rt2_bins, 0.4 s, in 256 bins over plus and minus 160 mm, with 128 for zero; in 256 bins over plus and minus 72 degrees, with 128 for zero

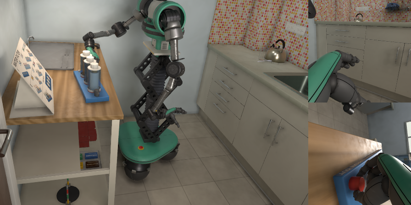R 464 37 890, 40 32 -86, -62 78 1, 14, tips 9 27 123, 17 67 125, 7 45 63, -10 43 56, -22 42 50. L -112 350 652, -77 31 -55, 60 63 -48, 96, tips 15 12 123, 21 -106 124, 4 -106 125, -13 -107 122, -28 -104 102. Base. Camera 612 1662 1532, -32 -82 -47, -95 30 12

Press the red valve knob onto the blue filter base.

0 128 128 128 128 128 128 196 130 122 128 128 134 128 128 128 130 128 129 129 128 128 128 128 128 128 128 128 128 0 128 128 128 128 128 128 128 128 128 128 128 128 128 128 128 128 128 128
